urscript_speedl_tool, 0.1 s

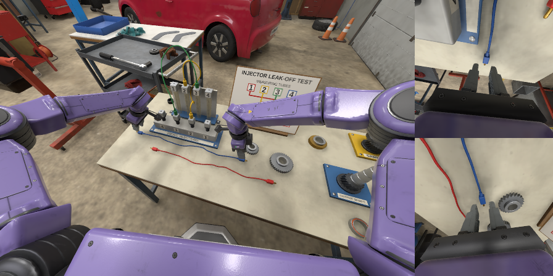R 153 528 324, 27 96 -8, 30 0 95, 26. L -349 526 481, -38 91 13, -31 0 -95, 26. Base. Camera 585, 0 79 61, 100 0 0

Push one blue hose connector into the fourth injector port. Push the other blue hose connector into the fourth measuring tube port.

speedl(in_tool([0.027, 0.001, 0.076, 0.00, -0.08, 0.09]), a=5) # right
rq_move(185) # right
speedl(in_tool([0.038, 0.001, 0.083, 0.00, 0.00, 0.00]), a=5) # left
rq_move(185) # left
set_base([0.000, 0.000, 0.00])
